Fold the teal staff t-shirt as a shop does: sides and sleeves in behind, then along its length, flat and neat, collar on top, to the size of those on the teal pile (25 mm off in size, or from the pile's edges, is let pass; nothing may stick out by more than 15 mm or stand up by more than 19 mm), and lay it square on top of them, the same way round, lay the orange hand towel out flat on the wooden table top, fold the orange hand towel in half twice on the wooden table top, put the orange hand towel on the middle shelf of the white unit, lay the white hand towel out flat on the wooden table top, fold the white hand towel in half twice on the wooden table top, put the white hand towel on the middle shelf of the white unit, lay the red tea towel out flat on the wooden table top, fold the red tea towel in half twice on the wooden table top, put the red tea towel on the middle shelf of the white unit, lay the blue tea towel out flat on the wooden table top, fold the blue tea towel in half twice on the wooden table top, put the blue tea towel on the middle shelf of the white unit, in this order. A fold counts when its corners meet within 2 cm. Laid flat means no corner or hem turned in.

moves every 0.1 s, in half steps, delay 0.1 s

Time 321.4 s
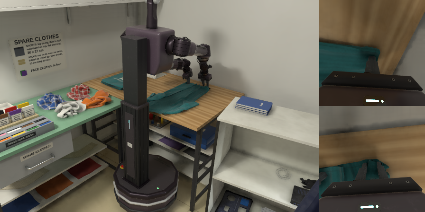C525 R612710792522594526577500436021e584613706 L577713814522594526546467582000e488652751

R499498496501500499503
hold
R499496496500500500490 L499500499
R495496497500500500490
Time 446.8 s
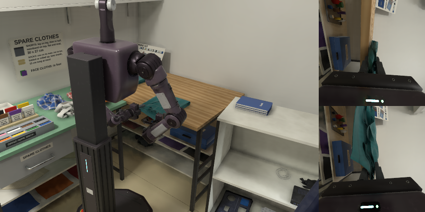C525 R520712655535503594502400503016e529659549 L482712687560503580502400503018e388659638

R499508499500500500492 L499506499500500500491
R499506499500500500492 L499506499500500500495
L499504499500500500495e505498506
L500500497500500500495
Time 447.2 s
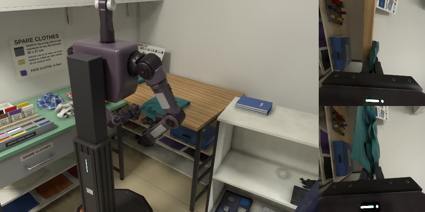C525 R520713655535503594502400503009e528660550 L482713687560503580502400503011e389659638

R499500499500500500495
R499500499500500500495 L499500499499500501495
R499498499500500500495 L499500499499500501495
L499500499500500500495
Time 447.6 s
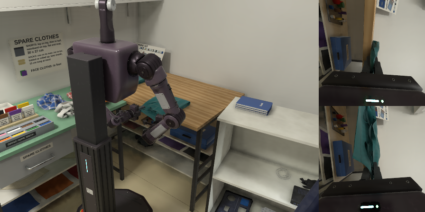C525 R520713655535503594502400503009e528660550 L482713687560504580502400503009e389659639

hold
hold
hold
hold
